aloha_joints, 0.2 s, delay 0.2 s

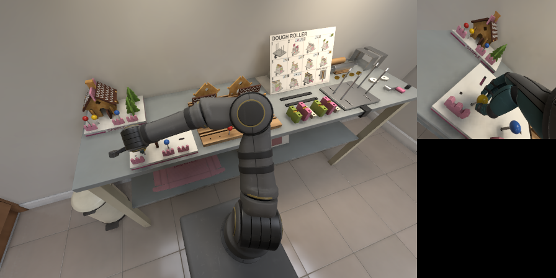R joints 23 44 79 112 -90 59 97, 453 269 927, 2 9 -100, 100 -1 2, 17, tips 13 25 104, 18 55 105, 3 53 105. Torso joints 506. Base. Head -18 52. Camera 11 136 1471, 59 -19 -79, -31 -95 0
[0.398, 0.776, 1.383, 1.948, -1.577, 1.037, 1.698, 0.21, 0.013, 0.025, 0.104, 0.018, 0.055, 0.105, 0.003, 0.053, 0.105, 0.506, 0.000, 0.000, 0.000, -0.314, 0.907]

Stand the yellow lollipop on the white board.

[0.306, 0.786, 1.339, 1.874, -1.537, 1.119, 1.630, 0.03, 0.013, 0.035, 0.102, 0.018, 0.050, 0.103, 0.004, 0.049, 0.103, 0.506, 0.000, 0.000, 0.000, -0.313, 0.907]
